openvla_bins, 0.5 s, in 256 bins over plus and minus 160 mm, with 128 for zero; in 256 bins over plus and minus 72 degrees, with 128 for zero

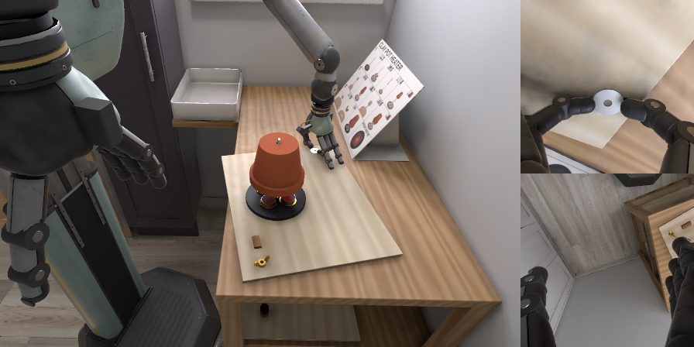R -159 44 307, -2 76 64, 30 -61 73, 126, tips 0 -75 145, 23 74 147, 0 74 147, -23 74 147. L 186 -75 1075, -1 77 64, -58 -52 63, 23, tips 0 22 128, 23 -98 134, 0 -19 129, -23 -97 134. Base. Camera 642, 1 -77 -64

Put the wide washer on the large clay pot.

128 128 128 128 128 128 255 128 128 128 128 128 128 128 128 128 128 128 128 128 111 112 128 128 128 17 128 127 128 128 129 129 128 129 128 128 129 129 128 128 128
